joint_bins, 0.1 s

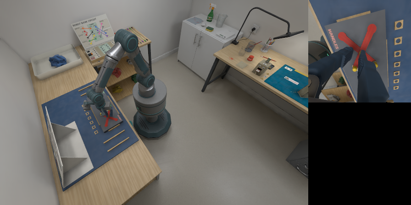R joints -15 10 119 0 50 133, 445 112 908, 1 0 -100, 89 -46 1, 19. Torso joints 47. Base. Camera 383 719 1778, -29 -48 -83, -84 54 -2

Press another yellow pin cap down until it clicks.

133 129 125 128 130 123 54 128 128 128 128
